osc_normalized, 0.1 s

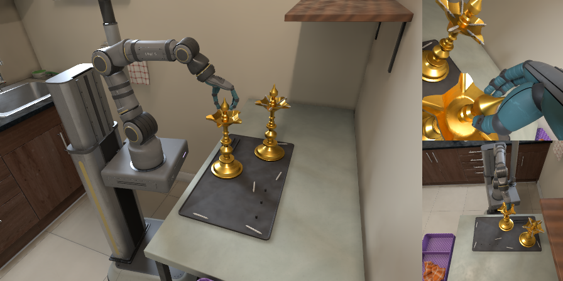R 392 -2 276, 1 0 -100, 100 2 1, 31, tips 12 18 105, 20 61 105, 6 61 105. Base. Camera 543 -799 660, -21 81 -54, 98 21 -6

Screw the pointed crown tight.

[0.002, 0.001, -0.001, 0.000, 0.000, 0.000, 0.27, 0.003, 0.021, 0.000, 0.000, -0.016, 0.000, 0.000, -0.010, 0.000, 0.000, 0.000, 0.000]
